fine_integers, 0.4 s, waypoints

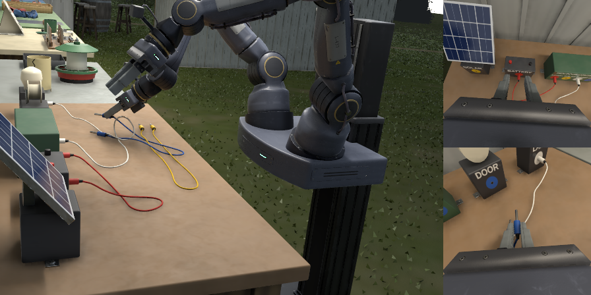R 561 -292 71, 63 -43 -64, -56 -83 1, 13. L 647 217 268, 71 0 -71, 0 -100 0, 30. Base. Camera 858 1315 502, -38 -87 -30, -92 37 9
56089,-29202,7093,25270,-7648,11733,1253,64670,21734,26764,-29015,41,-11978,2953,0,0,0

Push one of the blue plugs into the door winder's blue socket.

61561,-32321,7221,28097,-1281,13088,0,64640,21721,26787,-29013,37,-11981,2954,19,-3,2
